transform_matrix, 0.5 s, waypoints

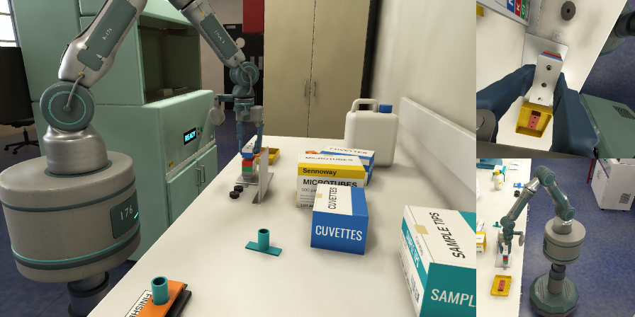R 458 264 100, 1 1 -100, -100 8 0, 33. Camera 626 -776 399, -17 94 -30, 98 18 -1
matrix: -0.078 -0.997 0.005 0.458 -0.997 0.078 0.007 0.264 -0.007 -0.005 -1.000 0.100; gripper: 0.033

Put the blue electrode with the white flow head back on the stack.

matrix: -0.079 -0.997 0.005 0.458 -0.997 0.080 0.005 0.264 -0.006 -0.005 -1.000 0.088; gripper: 0.024
